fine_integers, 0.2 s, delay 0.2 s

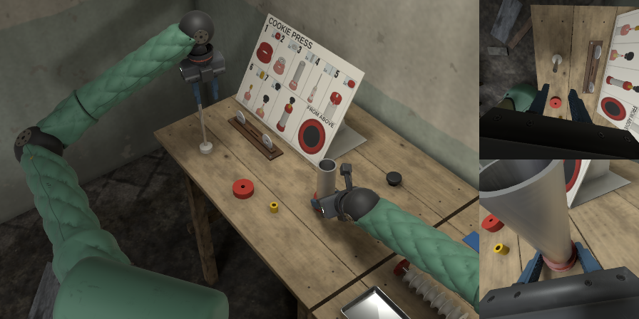R 685 357 27, 15 75 -64, 98 -19 0, 60. L 547 709 219, 0 0 -100, 98 -20 0, 38. Base. Camera 34 -368 1117, 35 63 -69, 84 -54 -7
68522,35714,2672,-18874,-15488,-8798,6029,54684,70938,21947,24282,19890,-57,3821,0,0,0

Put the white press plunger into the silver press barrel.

68533,35740,2636,-18895,-15498,-8780,5044,53531,73947,21629,23183,21173,-42,3821,1,0,-2
